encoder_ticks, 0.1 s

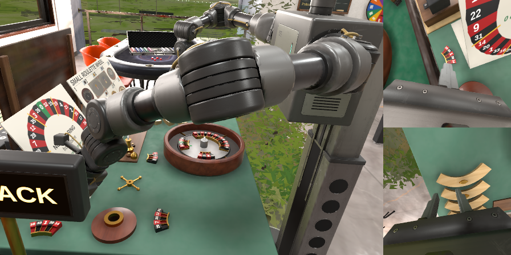R joints 102 57 -115 112 -73 0 -37, 458 -399 117, 0 0 -100, -2 100 0, 41. L joints 96 45 -124 87 -34 -17 -86, 684 388 99, 57 0 -82, -48 -81 -33, 0. Torso joints 750. Base. Camera 387 861 557, 1 -89 -45, -100 -4 6
3204,2691,740,3318,1214,2053,1622,41,3145,2560,633,3033,1661,1860,1068,0,750,0,0,2048

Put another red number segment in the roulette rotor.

3204,2691,740,3318,1214,2053,1621,41,3096,2526,631,2939,1713,1906,1017,1,750,0,0,2048
